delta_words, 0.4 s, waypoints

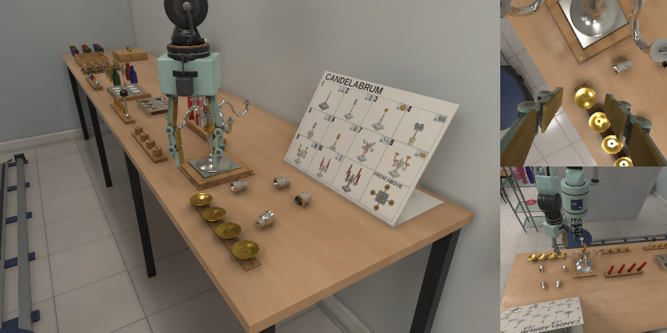R -135 374 799, -1 100 1, 99 2 -12, 77. Base. Camera 507, -1 45 89, 100 2 0

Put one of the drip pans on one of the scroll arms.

R right 3 down 65 near 23 tipnear 1 ccw 7 tipright 1 B500500500
